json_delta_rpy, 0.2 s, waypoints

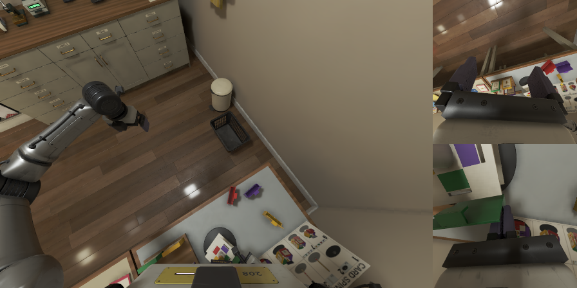R -30 -124 150, 13 15 -98, 78 -63 0, 2. L 494 325 442, 0 0 -100, 0 -100 0, 94. Base. Camera 215 0 985, 35 0 -94, 0 -100 0

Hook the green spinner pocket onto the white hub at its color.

{"right": {"position": {"x": 4.2, "y": 6.2, "z": -5.0}, "rotation": {"roll": -2.6, "pitch": 2.1, "yaw": 0.0}, "grip": 0.01}, "left": {"position": {"x": 0.0, "y": 0.2, "z": 0.1}}, "base": {"forward": -0.2, "left": 0.2, "turn_left": 0.0}}
